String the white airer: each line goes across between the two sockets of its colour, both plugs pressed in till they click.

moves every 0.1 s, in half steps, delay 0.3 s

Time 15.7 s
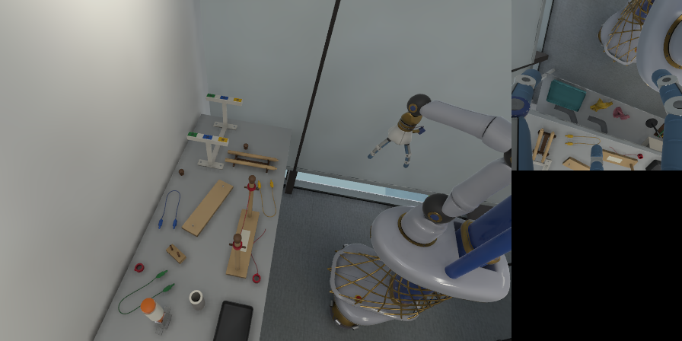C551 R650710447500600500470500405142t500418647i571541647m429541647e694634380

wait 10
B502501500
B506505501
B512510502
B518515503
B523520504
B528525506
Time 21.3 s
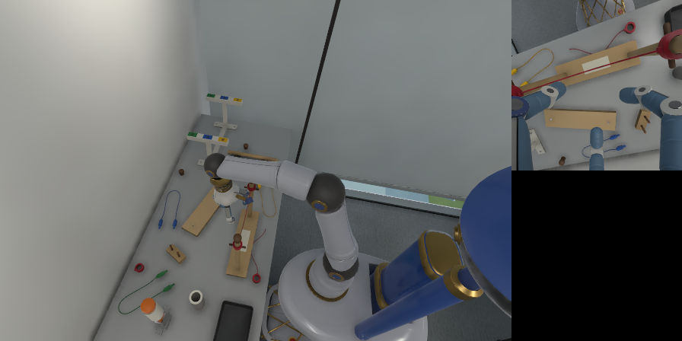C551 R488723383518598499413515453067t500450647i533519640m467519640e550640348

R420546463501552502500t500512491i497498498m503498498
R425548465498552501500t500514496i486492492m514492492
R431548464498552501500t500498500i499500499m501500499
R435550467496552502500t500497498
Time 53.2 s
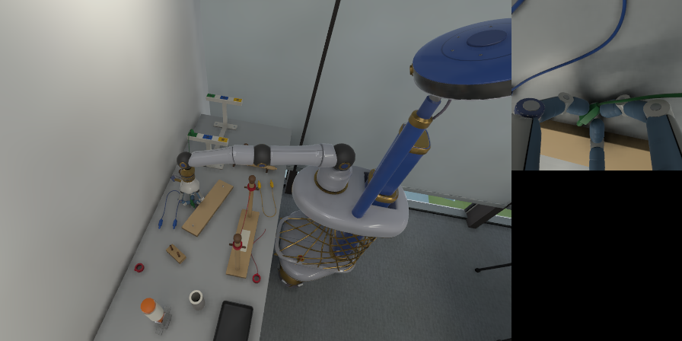C551 R439792434502598479581510557016t500481633i511506633m485509633e518717445

Ri496496497
Rt500506497i496495497m504496498
Ri495495496m504496497
R501500502
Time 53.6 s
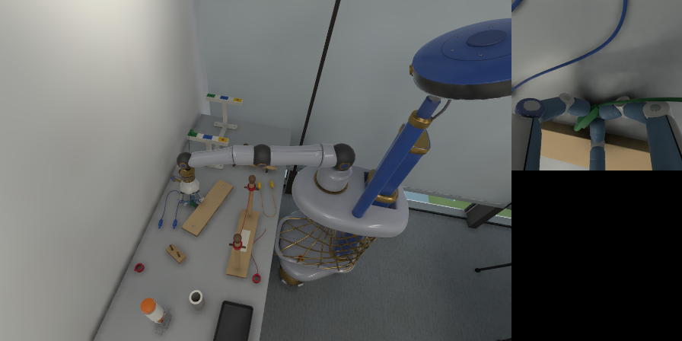C551 R439792434502598480581510557013t500483632i509507631m488508631e518717444

R504498513t500507496i495494495m504495497
R508498525
R510496533
R511498537
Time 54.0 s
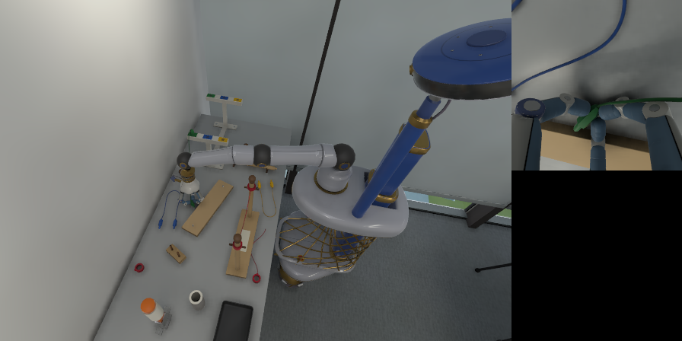C551 R439792434502598480581510557012t500483633i509507631m489508631e518717444

R513498540
R513498540
R512500539
R511502537
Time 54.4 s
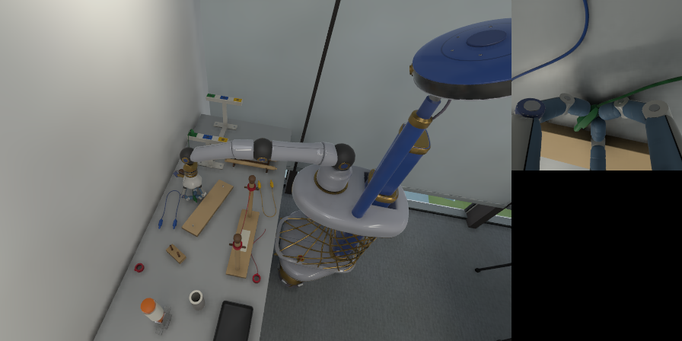C551 R441792442502598479581510557012t500483633i509506631m490508631e518710446

R509502531t500508495i495493495m502494497
R509500527
R505500515
hold
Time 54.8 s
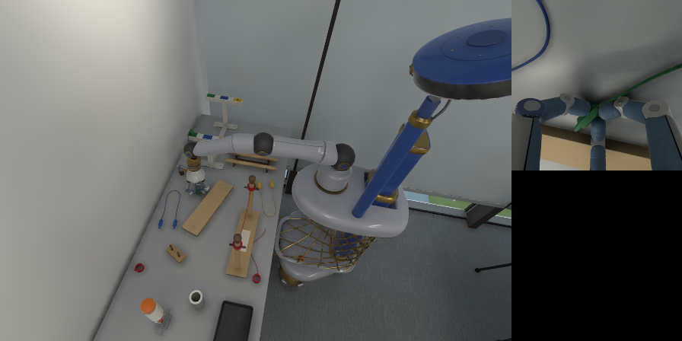C551 R444792450502598479581510557012t500483633i509506631m490508631e519705449

hold
R500500500
hold
hold
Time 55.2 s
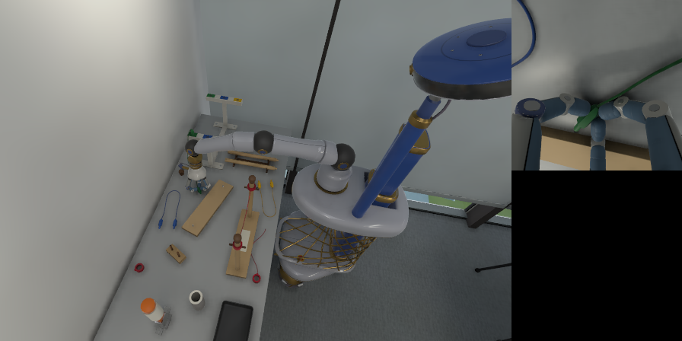C551 R445792453502598479581510557012t500483633i509506631m489508631e519704451

Rt500507496i496495496m501496498
Rt500503499i499498499m501498500
Rt500499500i501500500m499500500
Rt500498500i501501500m499501500
Rt500498500i502501500m498501500
Rt500497500i503501500m497501500
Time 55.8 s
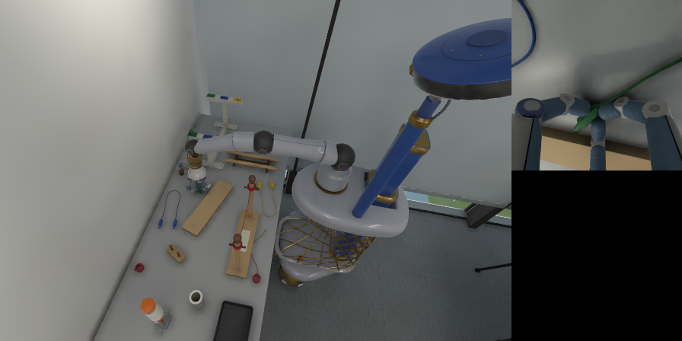C551 R445792453502598480581510557012t500483633i509507632m489508631e519704451

Rt500495500i506503500m495502500
Rt500497500i507503501m495502501
Rt500499500i506503501m496501501
Rt500501500m497500501
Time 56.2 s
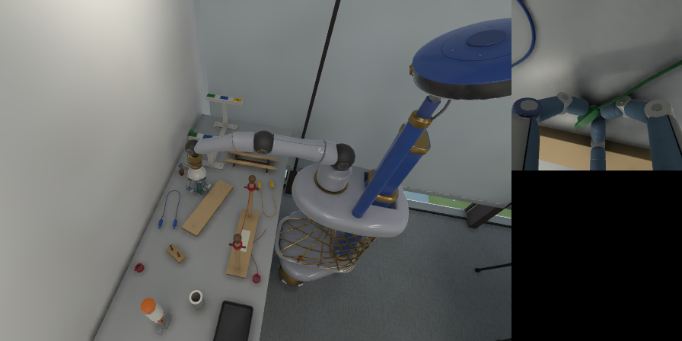C551 R445792453502598480581510557017t500480633i511508632m487509631e519704451

Ri504501501
R497500495504508500500t500501500
R495502489508514498500i504501501
R496502491511512499500
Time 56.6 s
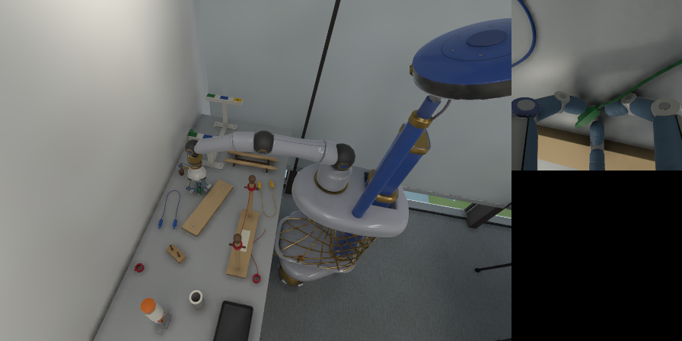C551 R445792453502598480581510557025t500478633i516510632m482510632e519704451

R498502496512506501500i502501501
R500502500512500501500i502500502
R500502500512498501500
R500502500510500502500i501500502
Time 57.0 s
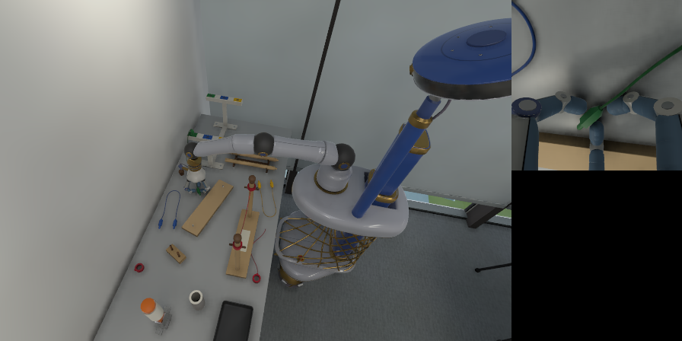C551 R444792451501599486586506551027t500478633i519511632m482510632e519704448

R500502500510500502500
R500504500512500501500
R500504500511500499500
hold
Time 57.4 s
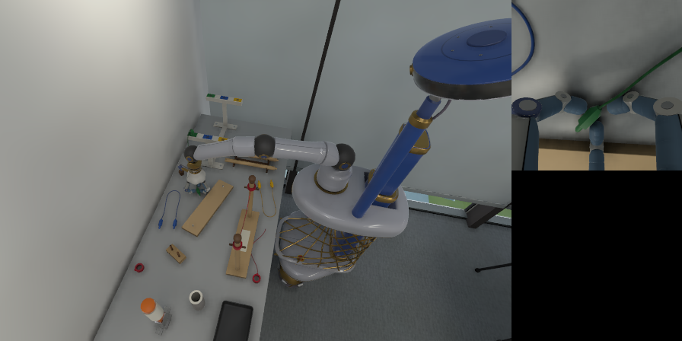C551 R444792452500600494586503552027t500478633i519511633m482510632e519702444

hold
R500502500500500500500
hold
hold
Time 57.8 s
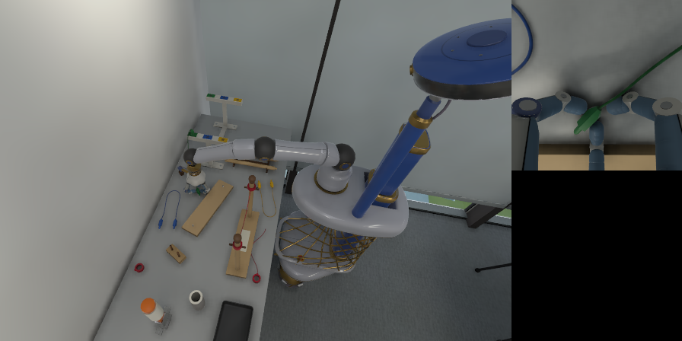C551 R444793452500600500585500552026t500478633i519511633m482510632e519702441

Rt500502500i499499501m502499500
Rt500505500i496498500m504498500
hold
Rt500501500i496498500m504498500
Rt500498500i496497500m499500500
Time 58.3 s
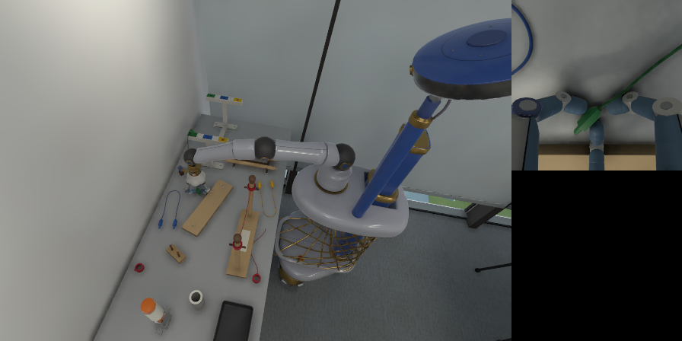C551 R444793452500600500586500552026t500479633i518511633m482510632e519702440

Ri496497500
Ri496497500
Rt500501499i499499499m501499499
Rt500505497i495497496m507496496
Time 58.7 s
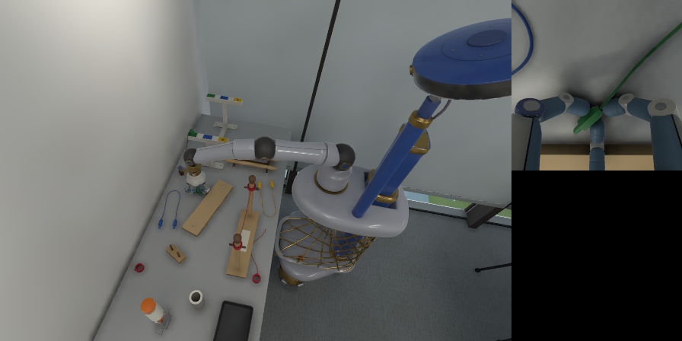C551 R444793452500600500585500552019t500481633i514508633m485509633e519702440

Rt500509496i491495493m511493493
Rt500510495i489494492m512493492
Rt500508496i492495494m509494494
Rt500507497i495496497m505496497
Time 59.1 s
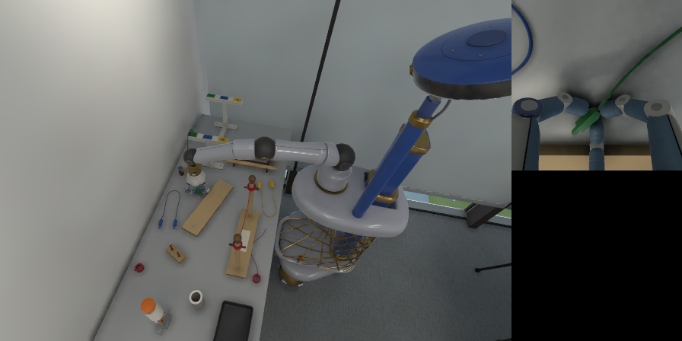C551 R444793452500600500585500552017t500481632i511506632m485509632e519702441

hold
hold
Rm505496498
hold
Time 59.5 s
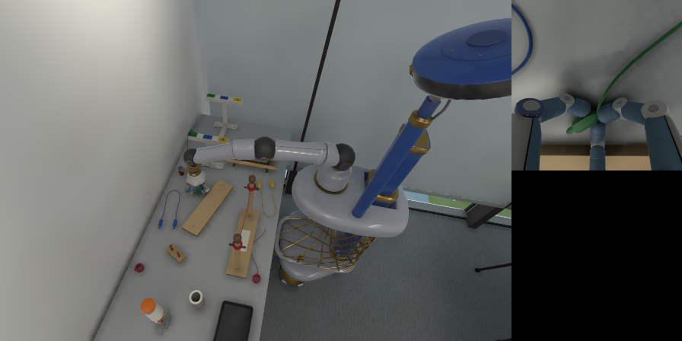C551 R444793452500600500585500552009t500483632i507505629m490507629e519702441

hold
R501484502501500502500
R502462504503498501500i496496498m504496498
R500432509506496504500t500506497m503496498e513456485
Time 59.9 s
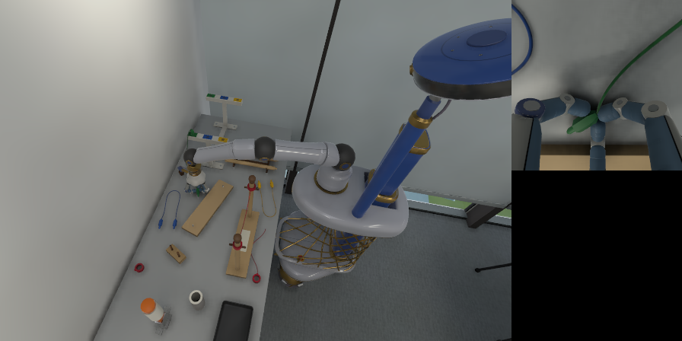C551 R444793452500600500585500552010t500483632i507506630m490507630e519702441

R500408518510492506500i497497498e518438482
R500394527513488509500t500506497i497497498m503497498e525428483
R500390536518486509500t500506497i498497499m503497499
R500388540519484511500
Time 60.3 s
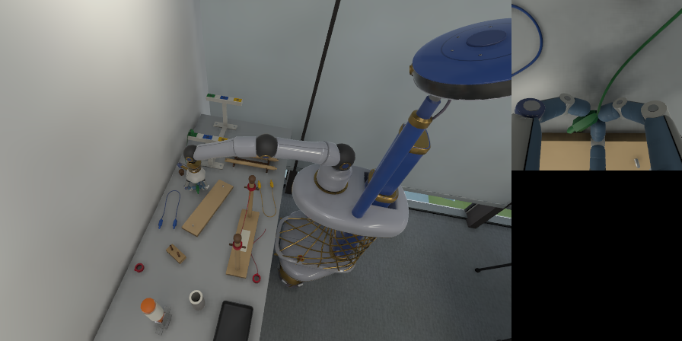C551 R444785453498600502585500553010t500483633i507506630m490507630e521696439

R500388545520482513500t500507497i496496498m504496498
R500390547520482514500t500506497i497497498m503496498
R500392551520484514500t500507496i496496497m504496497
R500394551519486515500i497497498m503496498
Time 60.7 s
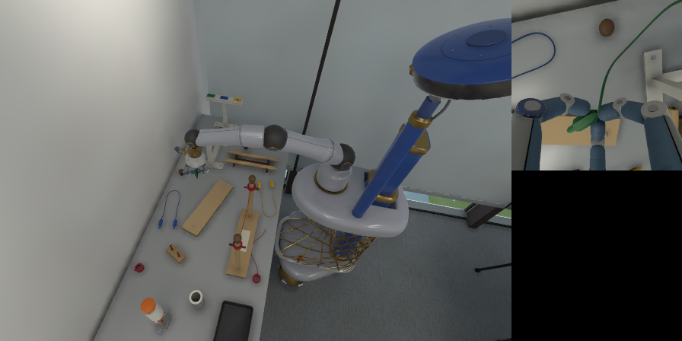C551 R444761461490599513579500562010t500483633i507506631m490507631e528680436

R500394555519486515500t500506496m503497498
R502396559519488515500t500506497
R504400563519488515500
R506404573521488516500
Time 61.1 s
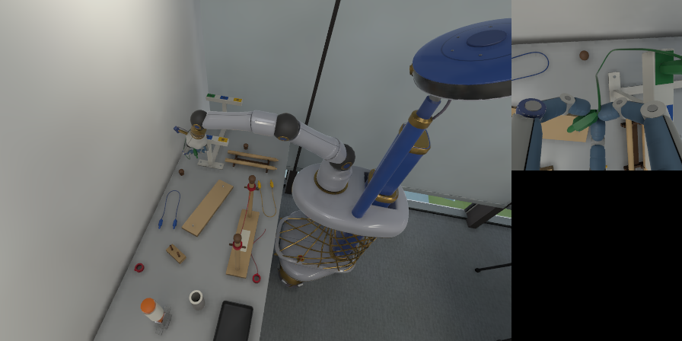C551 R443736472476594525570499571010t500483634i507506631m490507631e536666436

R507412579521488516500
R508420585523490515500
R508428590524490517500
R510436598526490516500
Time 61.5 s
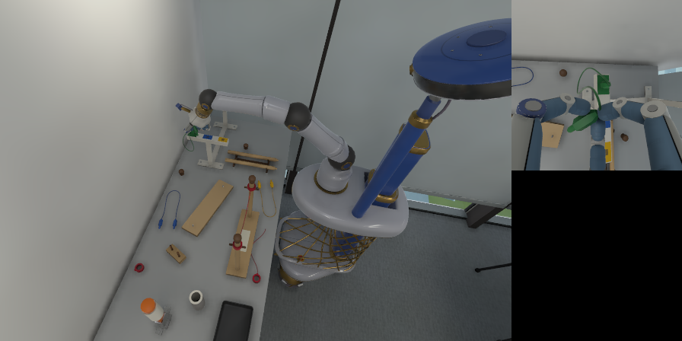C551 R444714486462586535563496577010t500483634i507506631m490508631e545657438

R512446606525492515500
R514460611527494514500
R516472615528494511500
R516486615526494507500t500507496m504496498
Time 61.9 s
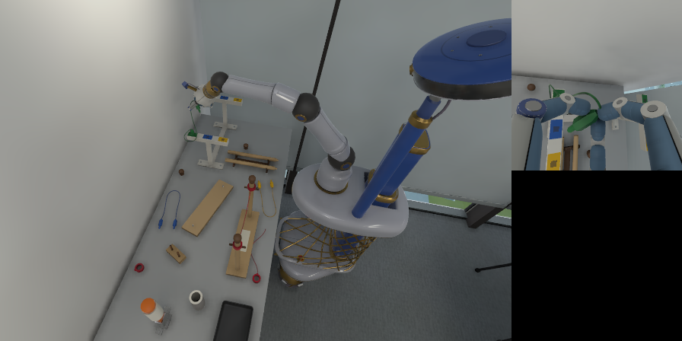C551 R446697507450573546558489581010t500483634i507506631m490508631e551651443

R516498619525496506500i496496497m504496497
R517514616522496505500
R517530612522496505500
R516550606521494506500
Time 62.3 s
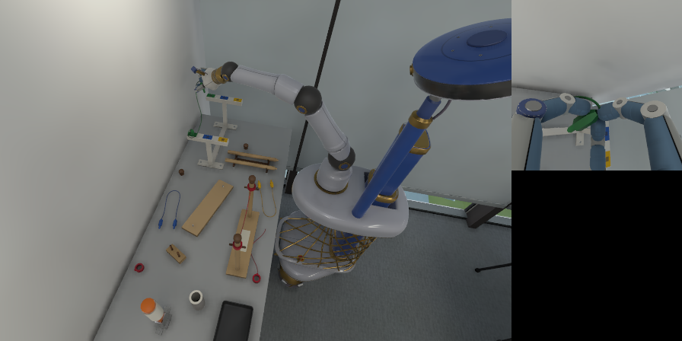C551 R449690532442559556555477580010t500483634i507506631m490508631e553649452

R513568596517494507500
R510588580512494510500
R504602563507494514500
R496604546503494516500
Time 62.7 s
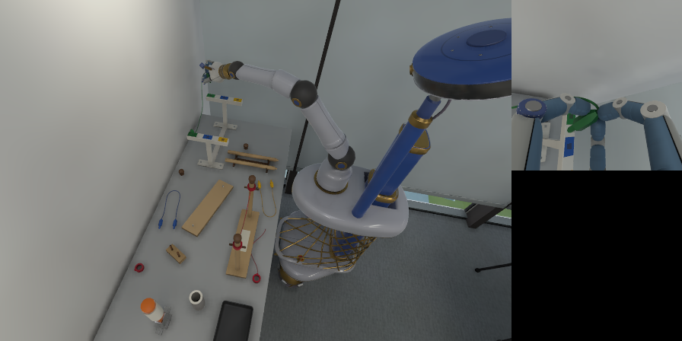C551 R453696557438547563553466578010t500483634i507506631m490507631e551652464

R488596535501496515500
R481572525
R482544518500498504500
R489520510t500506496i497497498m503497498
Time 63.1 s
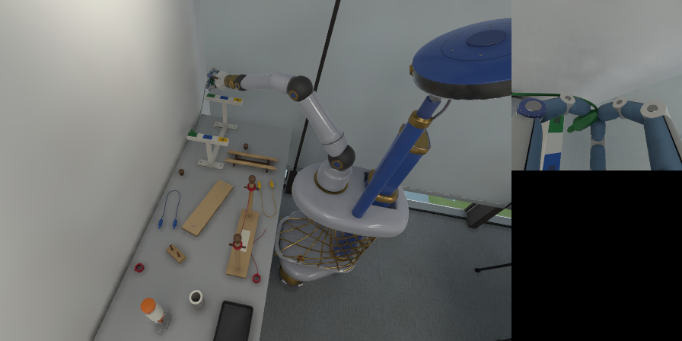C551 R454716572432537563553465577010t500483634i507506631m490507631e551660482

hold
hold
hold
hold
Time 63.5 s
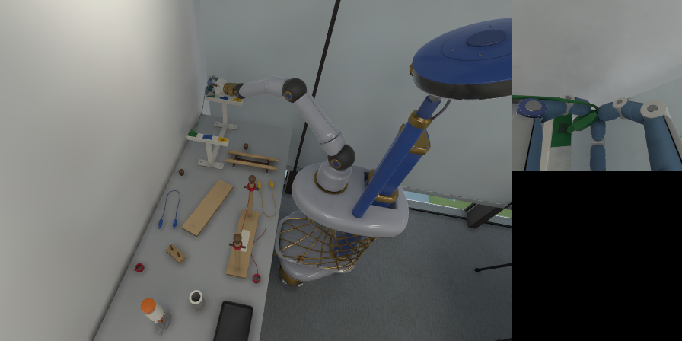C551 R450727577430534563554467578010t500483634i507506631m490507631e548668489

hold
hold
hold
R496508500
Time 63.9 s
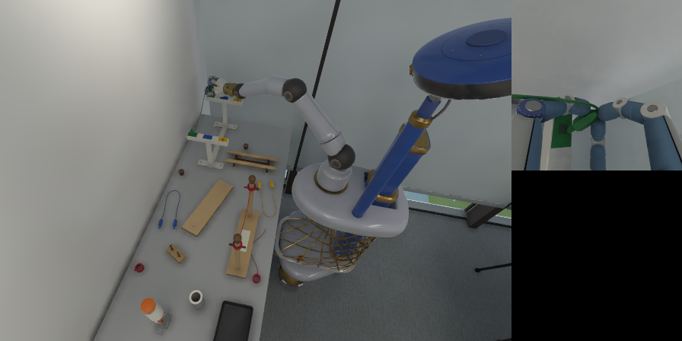C551 R450727576430534563553467578010t500483634i507506631m490508631e548668489

R491516500499498498500
R494516501
R498510501
R500510500e491506495
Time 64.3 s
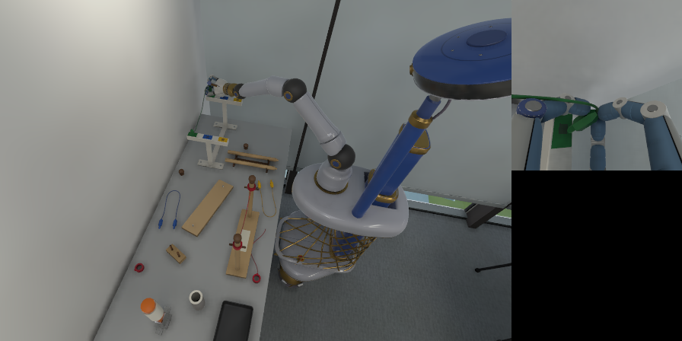C551 R450728576430534563553467578010t500483634i507506631m490508631e548669490

R500510500e493504495
R501506497
R505502497
R508502494500500500500m503496498
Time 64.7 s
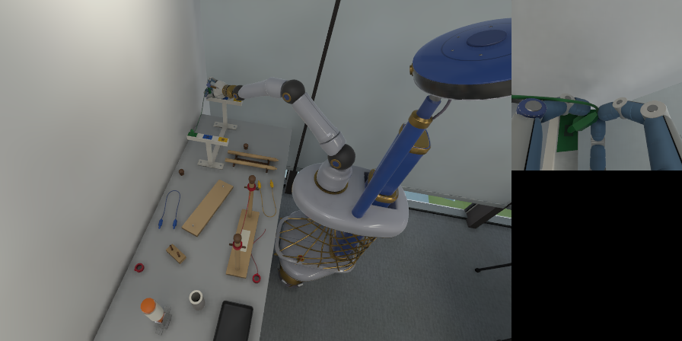C551 R449731577430535562553467578010t500483634i507506631m490508631e547670490

R509502491t500507496i496496497
R509502491i495495497m504495497
R506502495499500498500
R504502498494500492500
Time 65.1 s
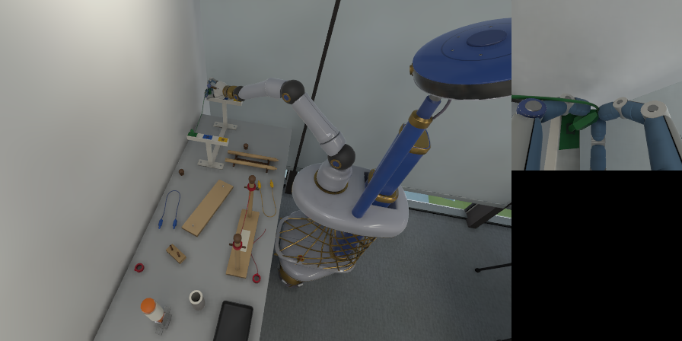C551 R450731576429534562553467578010t500483634i508506631m490508631e547670490

R502502499489500486500
R500502500485500483500
R500502500485500483500
R500502500490500489500
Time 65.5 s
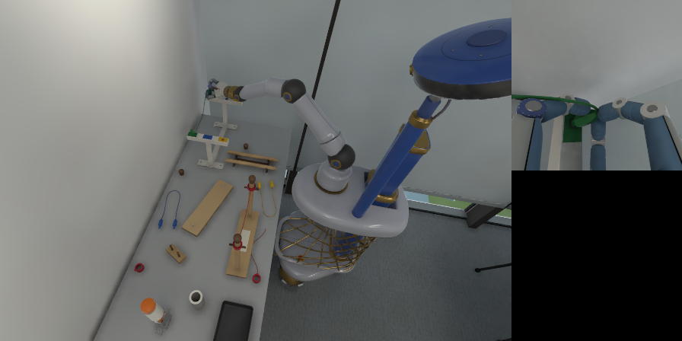C551 R451731575430537561552467579009t500483634i507506631m490508632e548668489

hold
hold
hold
hold
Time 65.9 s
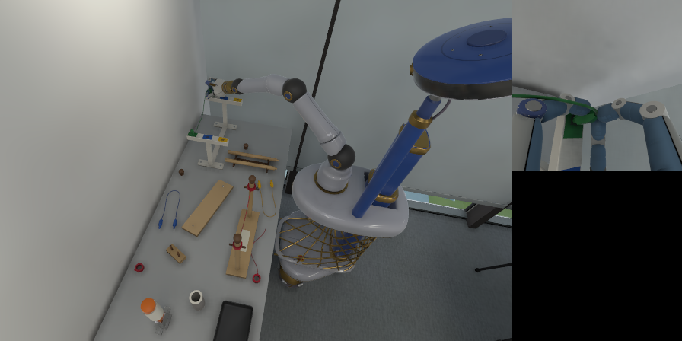C551 R451731575435550557549470582009t500483634i506505630m491508632e548668490

hold
R504504498496500502500t500510494i494495496m507494494
R504506498495500503500t500515490i488491490m513490488
R504510498496500502500t500521484i481487482m520486479
R502514499496500502500
R501518502
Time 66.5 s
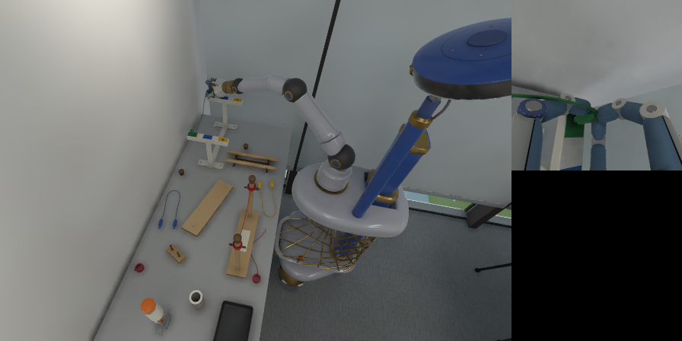C551 R451731575434550556549471582008t500483634i506505629m491508632e549668490

R501520502m518486481
R500522500m516486483
R500526500
R498526501
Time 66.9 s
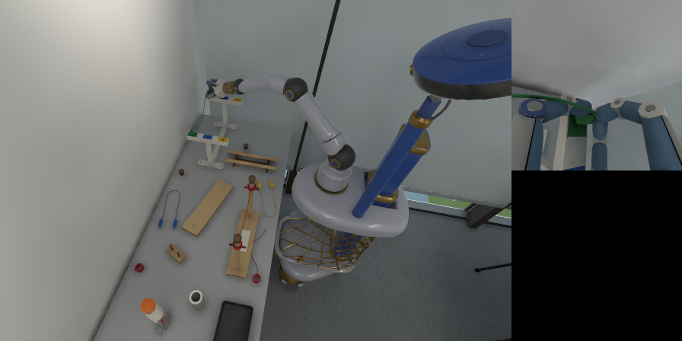C551 R451733575434550556550474583005t500485633i506504629m495508629e550669492

R498526501
hold
R500520500
hold
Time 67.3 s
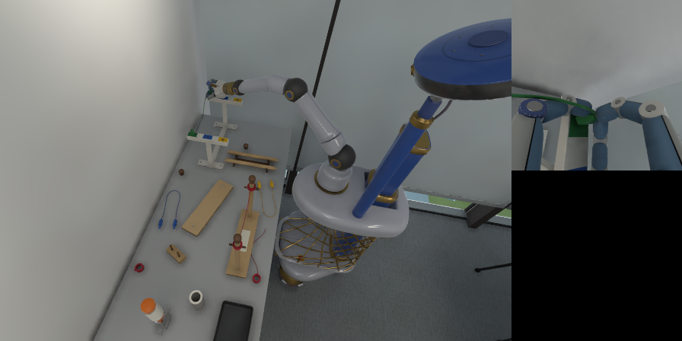C551 R451734574433550556550474583005t500485633i506504629m495508629e549669492

hold
R502514499
R502508499
R502506499
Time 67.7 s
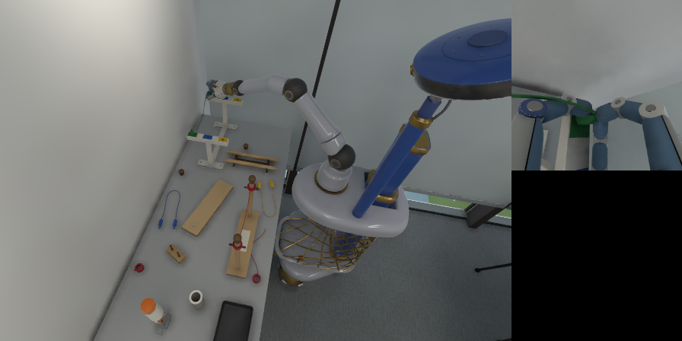C551 R451734575434550556550474583005t500485633i506504629m495508629e549669492

R504502498
hold
hold
R502502499t500520485i481489483m517487483
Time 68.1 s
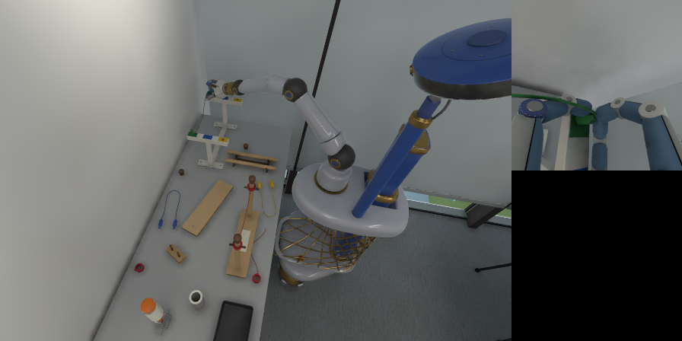C551 R451734575434551555549474583005t500485633i506504629m495508629e549669492

R502500499t500512490i489493491m509491490
Rt500497496i507503500m493501499
R502498499t500486500i519511503m481508503
R503496496t500485500i522512504m480509504
R506490495t500487501m481507503
R509484491t500495500i507504501m492503501
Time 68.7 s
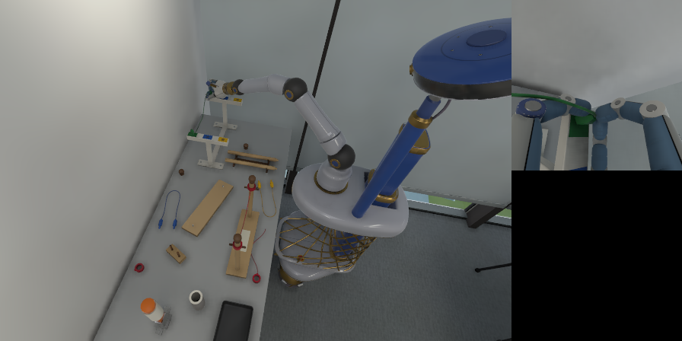C551 R451734575434551555549474583009t500482632i508505628m493509629e550669492

R514478487t500499500m497500500
R521472474497498499500t500501500
R525468461489498496500
R523468442475500490500
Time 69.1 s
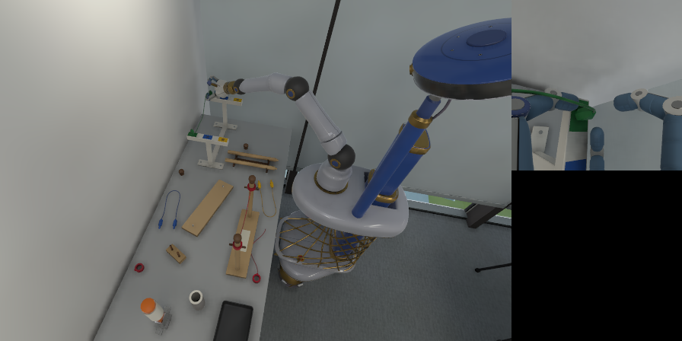C551 R453732573434551555549474583047t500468633i527515633m473516633e551667491

R513474422463500483500
R503482410455504480500
R495490402447510479500
R491494395446520480500
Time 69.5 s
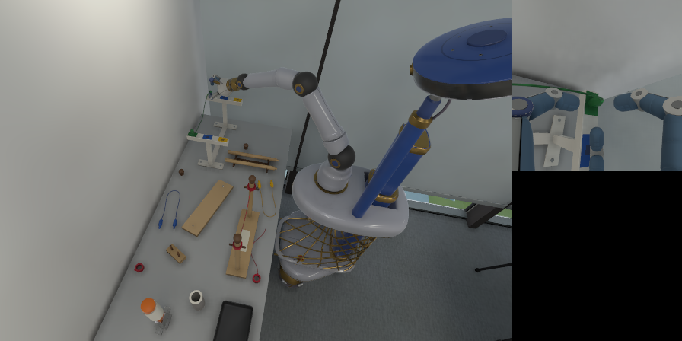C551 R458725562436560548548482586046t500469633i527515632m473515633e557658486

R492494388449528483500
R492492384454534483500
R493494381456538484500e477504467
R490498380458540483500
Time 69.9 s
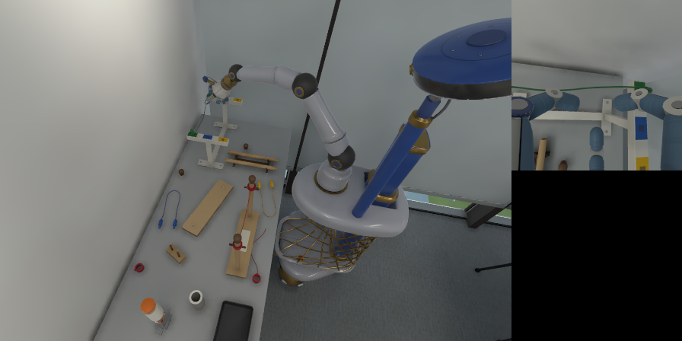C551 R457724540450582526557508582046t500469633i527515632m473515633e555655479

R490498380461542479500
R490498380466544476500
R490500380468546476500
R491500386472548476500
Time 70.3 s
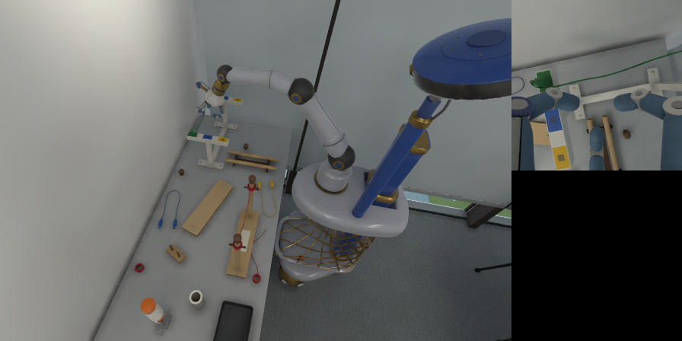C551 R456723513466593510579523557046t500469633i527515632m473515633e550656471

R490500393479546475500
R493500412486536480500
R497500435489522487500
R500498464495510494500
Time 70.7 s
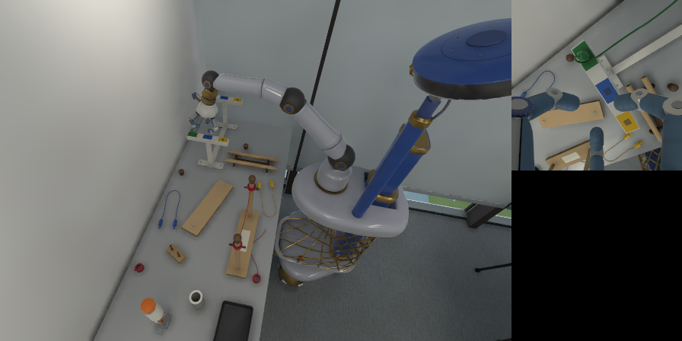C551 R454723488484599498596516521046t500469633i527515632m473515633e542660463

hold
hold
R501500502498500501500
hold
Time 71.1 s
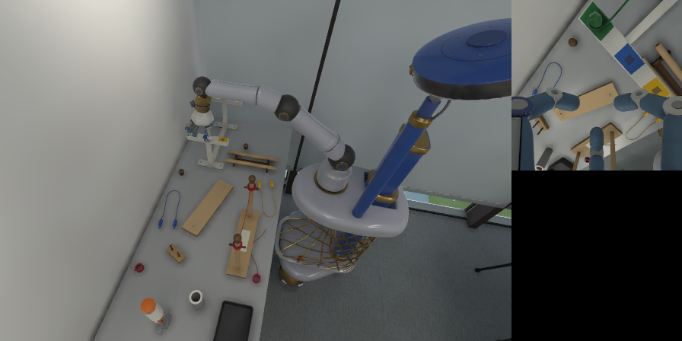C551 R453723476491599495599509506046t500469633i527515632m473515633e537665458

hold
hold
B500504500
B500512500
B500520500
